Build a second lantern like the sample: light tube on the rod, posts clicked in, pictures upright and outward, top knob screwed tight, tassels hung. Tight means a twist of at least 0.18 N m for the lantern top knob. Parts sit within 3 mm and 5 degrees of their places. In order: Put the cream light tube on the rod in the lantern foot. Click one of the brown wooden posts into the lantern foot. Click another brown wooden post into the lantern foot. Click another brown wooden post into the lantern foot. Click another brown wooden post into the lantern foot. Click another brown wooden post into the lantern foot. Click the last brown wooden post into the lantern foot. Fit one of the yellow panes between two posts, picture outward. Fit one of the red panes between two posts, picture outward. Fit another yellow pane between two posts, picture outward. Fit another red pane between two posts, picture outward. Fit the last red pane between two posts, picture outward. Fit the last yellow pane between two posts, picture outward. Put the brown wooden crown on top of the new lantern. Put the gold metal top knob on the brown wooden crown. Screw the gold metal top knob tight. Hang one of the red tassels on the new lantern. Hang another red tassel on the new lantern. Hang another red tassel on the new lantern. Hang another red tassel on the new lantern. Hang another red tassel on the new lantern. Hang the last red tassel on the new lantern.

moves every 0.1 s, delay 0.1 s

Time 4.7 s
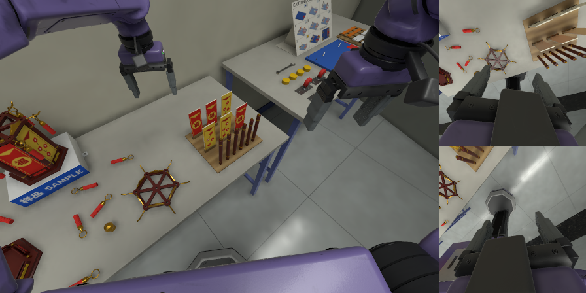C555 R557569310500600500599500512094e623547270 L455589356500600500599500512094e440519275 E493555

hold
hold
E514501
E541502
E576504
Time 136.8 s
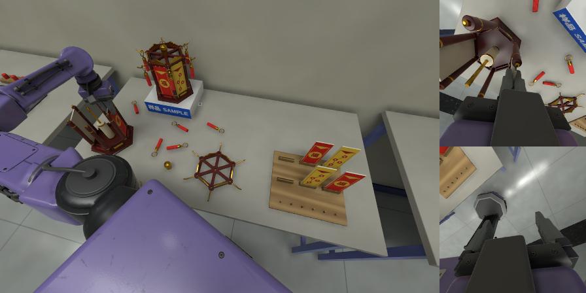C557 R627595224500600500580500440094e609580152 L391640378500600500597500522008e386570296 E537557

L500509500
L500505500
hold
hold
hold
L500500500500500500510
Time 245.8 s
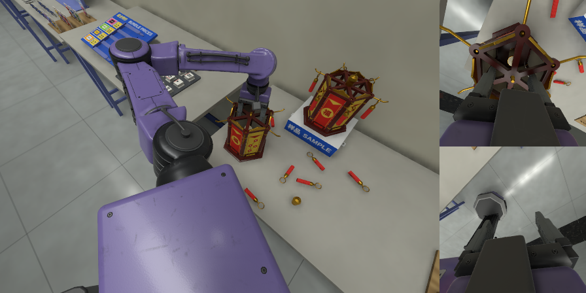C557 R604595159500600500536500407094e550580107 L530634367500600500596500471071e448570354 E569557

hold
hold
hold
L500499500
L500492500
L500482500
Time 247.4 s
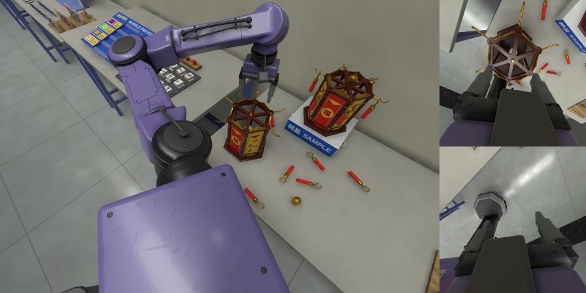C557 R604595159500600500536500407094e550580107 L530610367500600500596500470084e448569354 E569557

hold
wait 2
B500500503
B500500515
B500500532
R500500501 L499500501 B500500549
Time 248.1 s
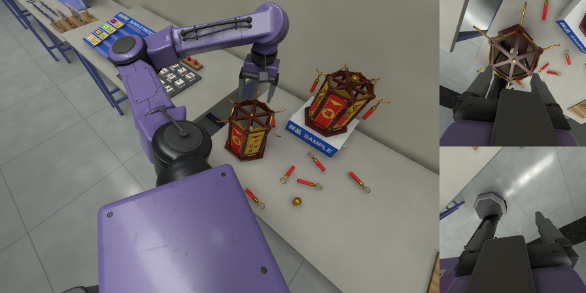C557 R604595159500600500536500407094e552580108 L530610367500600500596500471084e446569354 E569557

R500499502 B500500560
R500499502 L498500502 B500500566
B500500566
B500500561
B500500550
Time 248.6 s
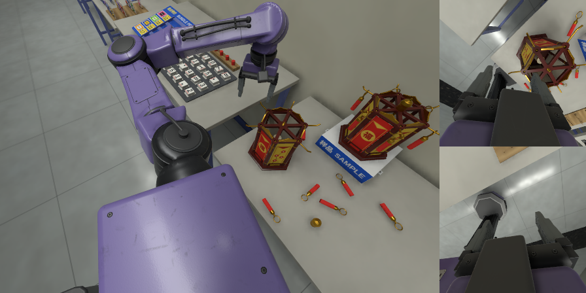C557 R604595159500600500536500407094e551579107 L530610367500600500596500471084e448569354 E569557

B500500536
L501500499 B500500519
hold
R500501498 L502500498
hold
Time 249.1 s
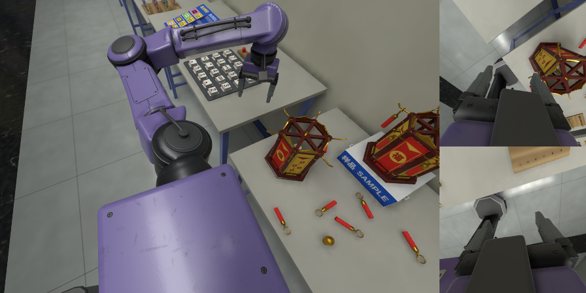C557 R604595159500600500536500407094e551579107 L530610367500600500596500471084e448569354 E569557

R499500499
hold
hold
hold
hold
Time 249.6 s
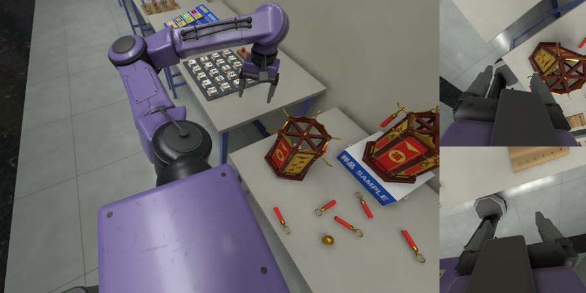C557 R604595159500600500536500407094e550580107 L530610367500600500596500471084e448569354 E569557

L508500488500502500472
L516501475500504500500
L526504460500507500500
L532506450500509500500
L537509443500510500500
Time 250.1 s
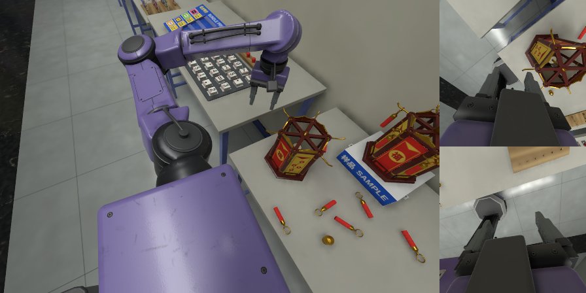C557 R604595159500600500536500407094e551580107 L537611357500600500594500465056e453570357 E569557

L538511441500510500500
L538514440500511500500
L538517440499511500500
L538521441499511499500e563519503
L537524441499511499500e565521497
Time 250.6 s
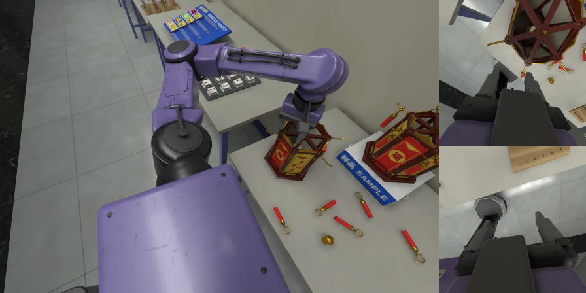C557 R604595159500600500536500407094e550580107 L555617329499600500586501449056e477575363 E569557

L536527442499511499500e564523491
L535530443500511500500e563525485
L534534444500510500500e560526479
L533537446500510499500e554529474
L533539447499510499500e549530470
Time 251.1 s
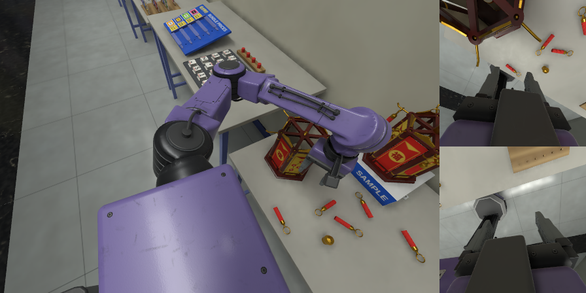C557 R604595159500600500536500407094e550580107 L571631302499600501576501435056e507586359 E569557

L532541449499511499500e544531466
L531544450499510499500e539532462
L529546452500510499500e533532459
L527547455500510499500e527531459
L524545459500509499500e521528460
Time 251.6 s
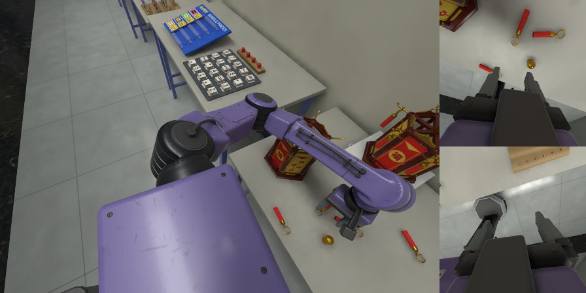C557 R604595159500600500536500407094e550580107 L586651279499600500564501423056e528600342 E569557

L520539467499507499500e515523466
L515530476500505499500e509517474
L509518488500503499500
L503508496
hold
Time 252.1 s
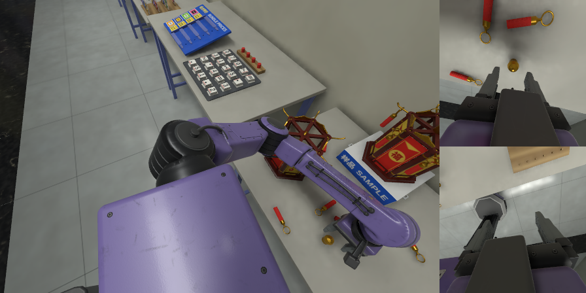C557 R604595159500600500536500407094e550580107 L593665266499600500557501418056e536610327 E569557

L500501501
hold
R500501502500499500462 L500498500500501500500
R500505512500494500500 L500487501500507500500
R499511526500487500500 L500472501500514500500e504488505
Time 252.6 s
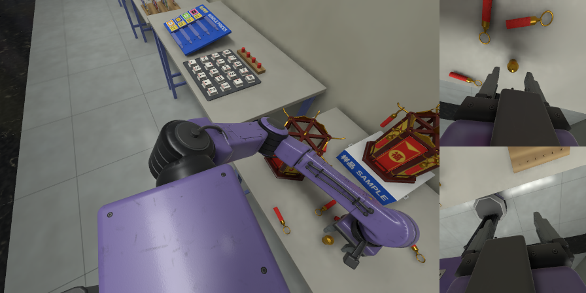C557 R604595159500600500537500407071e550580107 L593664266500600500556500417056e536610327 E569557

R498518542500479500500 L499456503500523500500e506481508
R498523553500473500500 L497447504500529500500e507476509
R498527560500469500500 L495442507500533500500e506473511
R498529563501467500500 L494441509500534500500e505471512
R497531564501466500500 L492444512500535501500e502473513
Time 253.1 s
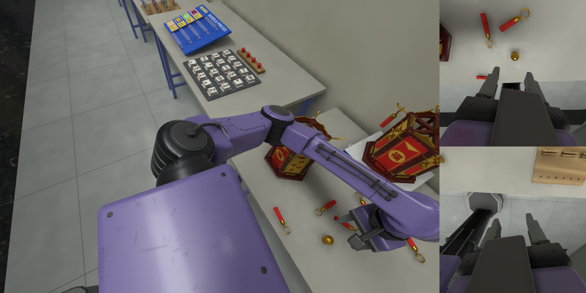C557 R603605181500600499569500428056e560572111 L592643268501600500518500402056e538601331 E569557

R496532563501465500500 L490446514500535501500e500472514
R496533563501465500500 L488450517500535501500e497473515
R495534562502466500500 L486453520501535501500e494476516
R495536562502466500500 L484456522501535500500e490474519
R494537561502466500500 L482459525500535500500e486472521
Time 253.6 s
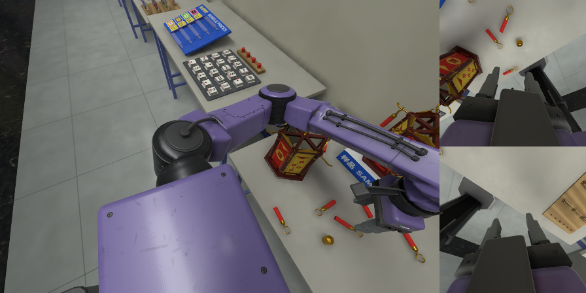C557 R601622213499600499598501480056e583555132 L586616276501600500456500410056e536587339 E569557

R493538560501466499500e537507556 L480463528500535501500e480468525
R492539559501466499500e532514556 L478466531500535501500e476472523
R492541558501466500500e528522557 L476469533500536501500e472475525
R492542556502466500500 L474472535500536501500e467477525
R491544555502466500500 L472475538501535501500e461476525
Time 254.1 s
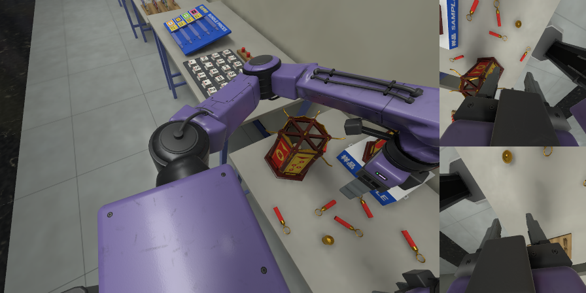C557 R599639237500600499596501530056e595560154 L577602289501600500417500444056e528577349 E569557

R490545554501466500500 L470478540501535501500e457481524
R490544551501467500500 L468481543500535501500e451486523
R491542547501470500500 L467484546500535501500e446489521
R491536538501475500500 L464489548500535500500e441496518
R493528528501482500500 L462491550500535500500e438498513
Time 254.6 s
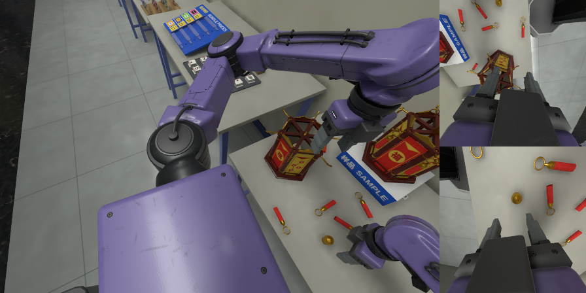C557 R595660260500600499568501573056e600574180 L563593308500600500400500497056e507569359 E569557

R496516515501490500500 L460494552500535501500
L459497555501535501500
R500501501501499499500 L459499556501535501500
L458500557501535501500
L459503556500535501500
